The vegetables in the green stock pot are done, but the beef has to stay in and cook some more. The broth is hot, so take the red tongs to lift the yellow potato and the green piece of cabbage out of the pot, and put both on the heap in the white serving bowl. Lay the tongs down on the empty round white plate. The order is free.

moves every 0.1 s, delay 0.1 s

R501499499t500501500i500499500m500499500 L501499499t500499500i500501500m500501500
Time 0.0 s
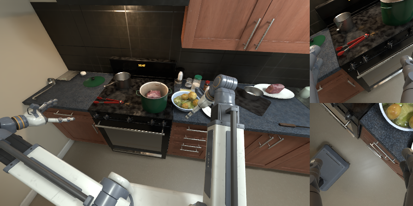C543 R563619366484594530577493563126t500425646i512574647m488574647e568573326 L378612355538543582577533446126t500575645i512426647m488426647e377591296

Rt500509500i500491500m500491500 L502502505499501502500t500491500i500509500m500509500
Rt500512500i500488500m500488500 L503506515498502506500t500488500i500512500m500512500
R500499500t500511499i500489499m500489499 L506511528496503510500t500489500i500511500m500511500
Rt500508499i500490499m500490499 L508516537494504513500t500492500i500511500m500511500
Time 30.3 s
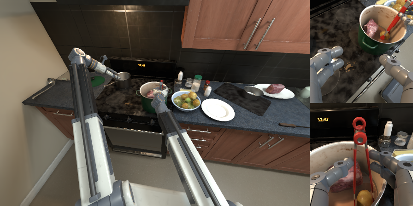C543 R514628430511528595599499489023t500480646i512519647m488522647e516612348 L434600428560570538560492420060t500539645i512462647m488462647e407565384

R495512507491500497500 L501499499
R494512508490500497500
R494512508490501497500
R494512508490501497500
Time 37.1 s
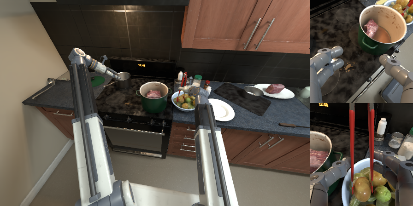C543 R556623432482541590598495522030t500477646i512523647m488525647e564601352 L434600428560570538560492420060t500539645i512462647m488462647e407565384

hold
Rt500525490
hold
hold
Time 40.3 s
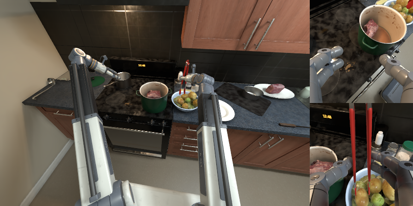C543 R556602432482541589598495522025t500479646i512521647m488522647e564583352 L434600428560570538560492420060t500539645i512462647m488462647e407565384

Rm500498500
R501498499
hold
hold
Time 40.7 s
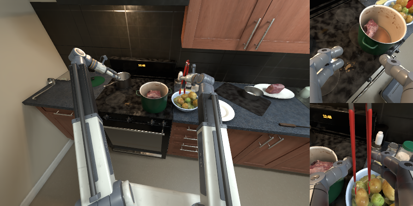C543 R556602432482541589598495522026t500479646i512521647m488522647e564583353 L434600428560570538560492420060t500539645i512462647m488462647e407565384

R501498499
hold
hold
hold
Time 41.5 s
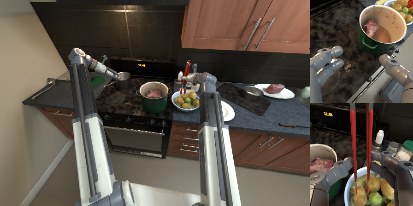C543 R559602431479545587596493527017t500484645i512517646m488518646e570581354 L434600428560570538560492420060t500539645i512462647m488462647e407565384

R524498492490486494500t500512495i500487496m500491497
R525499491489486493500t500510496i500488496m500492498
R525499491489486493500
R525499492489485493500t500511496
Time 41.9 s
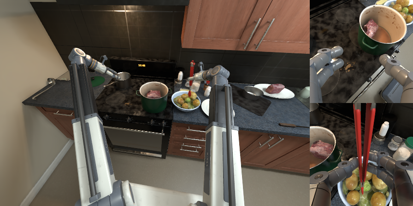C543 R569602428468559574588490546008t500488643i512513645m488513645e584573360 L434600428560570538560492420060t500539645i512462647m488462647e407565384

R526499492489485493500t500512495
R525500492489486493500
R524502492489486493500
R524504491490485492500t500513495i500488496m500492497
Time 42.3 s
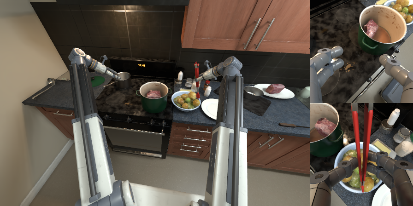C543 R579603425461573556576490565007t500488644i512512645m488513645e596567369 L434600428560570538560492420060t500539645i512462647m488462647e407565384

R522506487490485491500
R519509483491486490500
R516512480492486490500
R515515479493485489500
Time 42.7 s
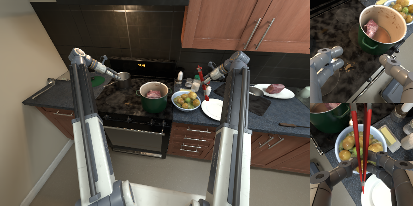C543 R588607419462584538559491580007t500488644i512512645m488513645e603564374 L434600428560570538560492420060t500539645i512462647m488462647e407565383

R516518480494485489500
R516520483495485488500
R517523487495485488500
R517524490496485487500
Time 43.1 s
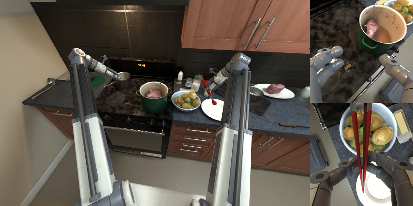C543 R594616412469592524539489592007t500488644i512512645m488513646e604568375 L434600428560570538560492420060t500539645i512462647m488462647e407565384

R517525493497486487500
R518526494497486487500
R519526496497486487500
R519527497498485487500
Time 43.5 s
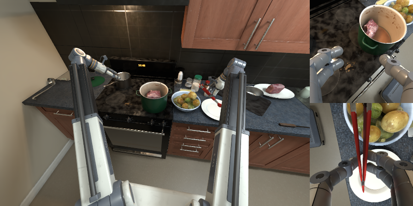C543 R602628409482597514517489598007t500488644i512512645m488513646e604576378 L434600428560570538560492420060t500539645i512462647m488462647e407565383

R519526498498485487500
R519526499497485488500
R520526501497486487500
R521528501498486487500
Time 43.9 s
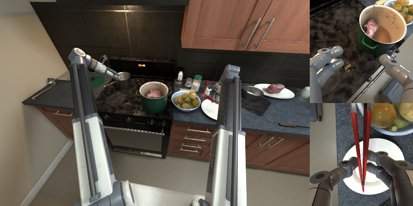C543 R610638409495599510497490599007t500488645i512512645m488513646e603582380 L434600428560570538560492420060t500539645i512462647m488462647e407565383

R521529503499486487500
R520530506499486486500
R519533511500487485500
R518536515502489484500
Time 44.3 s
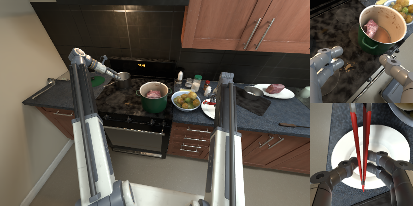C543 R620653412515599508473496596007t500488645i512512645m488513646e602597383 L434600428560570538560492420060t500539645i512462647m488462647e407565383

R515537516503491484500
R512535516504492485500
R507529511504494488500
R504521505504496491500
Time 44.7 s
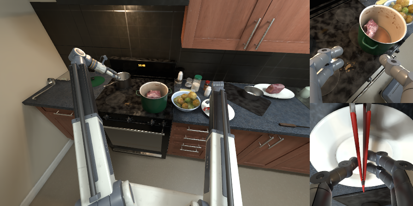C543 R626668419533593515460500592007t500488645i512512645m488513646e597613385 L434600428560570538560492420060t500539645i512462647m488462647e407565383

R501511501
R500503499501499498500
Rt500514494i500486495m500490497
hold
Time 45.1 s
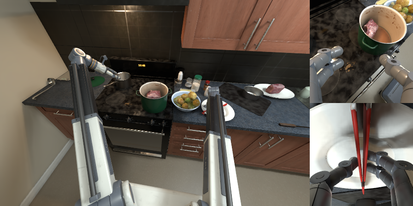C543 R627673420539590518457500590007t500488645i512513646m488513646e595617384 L434600428560570538560492420060t500539645i512462647m488462647e407565383

hold
hold
R500501499t500507497i500493497m500495498
R500503499t500501500i500501500m500501500
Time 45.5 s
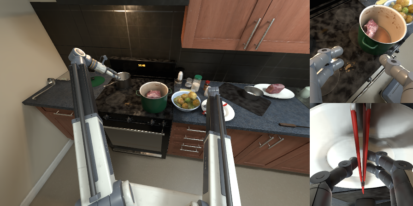C543 R627673420539590518457500590007t500488645i512512646m488513646e595617384 L434600428560570538560492420060t500539645i512462647m488462647e407565383

Rt500499500i500502500m500502500
Rt500498500i500503500m500503500
Rt500498499i500503500m500504500
R500500500t500494499i500506500m500507500
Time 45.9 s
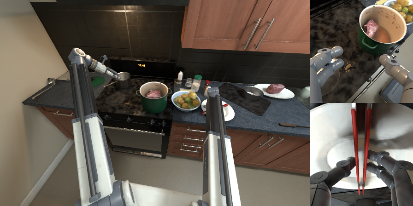C543 R627673420539590518458500591017t500482646i512517647m488516646e595617384 L434600429560570538560492420060t500539645i512462647m488462647e407565384

Rt500485499i500516500m500517500
Rt500476498i500525498m500523499
Rt500473498i500527498m500528498
R500497499t500485499i500514499m500514499
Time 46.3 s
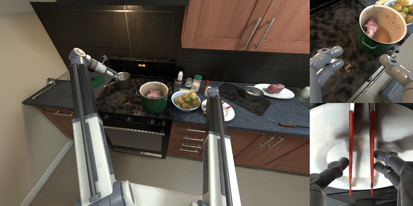C543 R627674420539590518457500591057t500462645i512537646m488536646e595618384 L434600429560570538560492420060t500539645i512462647m488462647e407565384

R498489498t500497500i500503500m500503500
R496480496t500504501i500497501
R494469494502500500500m500497501
R493462491503500499500
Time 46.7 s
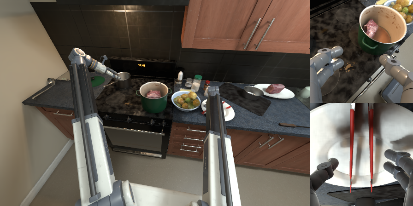C543 R626669419539590519457500590072t500455645i512544646m488544646e594612382 L434600428560570538560492420060t500539645i512462647m488462647e407565383

R493456486506500497500
R493455482510500495500
R493455478512500494500
R492455477513500494500
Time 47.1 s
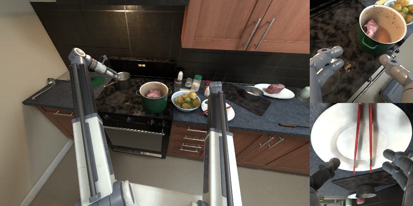C543 R623651413543586528457492590070t500456645i512543646m488543647e589600369 L434600428560570538560492420060t500539645i512462647m488462647e407565383

R493457478512500494500
R494461480512500495500
R495469484509500496500
R497477488507500497500
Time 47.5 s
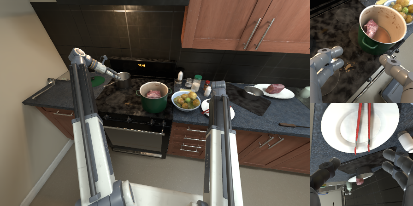C543 R620634406549576542456480587070t500456645i512543646m488543647e583592354 L434600428560570538560492420060t500539645i512462647m488462647e407565384

R498487494
hold
hold
hold
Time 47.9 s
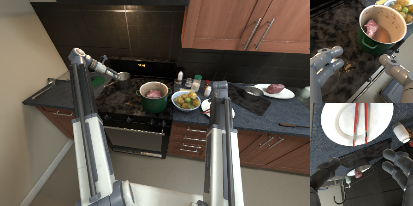C543 R620630404550574546456477587070t500456645i512543646m488543647e582590352 L434600429560570538560492420060t500539645i512462647m488462647e407565384

hold
hold
hold
R500499498
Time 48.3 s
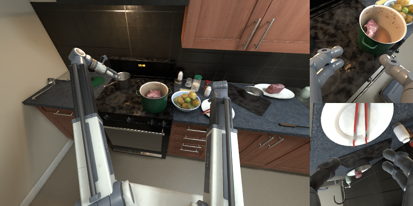C543 R620630404550574545456477587070t500456645i512543646m488543647e582590352 L434600428560570538560492420060t500539645i512462647m488462647e407565384

hold
hold
R500499499
hold
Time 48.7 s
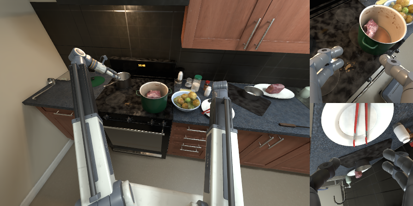C543 R619630403550574545456477587070t500456645i512543646m488543647e582590352 L434600428560570538560492420060t500539645i512462647m488462647e407565384

hold
hold
hold
hold
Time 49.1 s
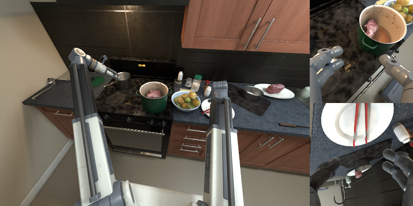C543 R619630404550574545456477587070t500456645i512543646m488543647e582590352 L434600428560570538560492420060t500539645i512462647m488462647e407565384

hold
hold
hold
hold
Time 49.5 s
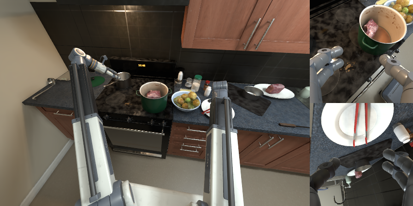C543 R619630404550574545456477587070t500456645i512543646m488543647e582590352 L434600428560570538560492420060t500539645i512462647m488462647e407565384

hold
hold
hold
hold
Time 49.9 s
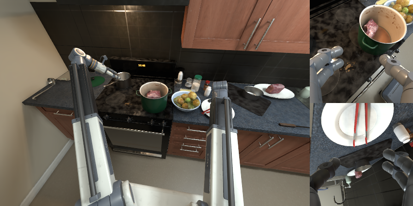C543 R619630404550574545456477587070t500456645i512543646m488543647e582590352 L434600428560570538560492420060t500539645i512462647m488462647e407565384

done
